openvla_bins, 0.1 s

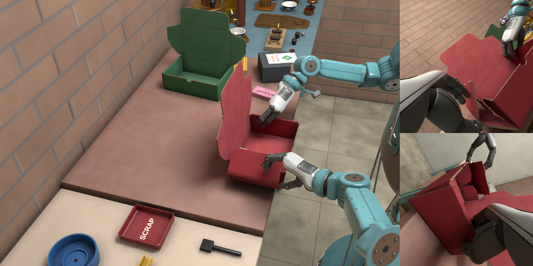R 208 -37 1285, -48 62 62, -46 43 -78, 4, tips 10 42 120, 21 58 124, 4 62 124. L 202 113 1039, -43 38 82, 60 80 -6, 46, tips 15 -17 124, 21 -80 125, 4 -77 125. Base. Camera 849, -5 -77 -64

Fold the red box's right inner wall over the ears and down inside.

128 128 128 130 128 126 1 128 132 126 128 125 127 128 126 127 125 130 124 128 130 138 124 128 128 128 128 128 128 128 128 128 128 128 128
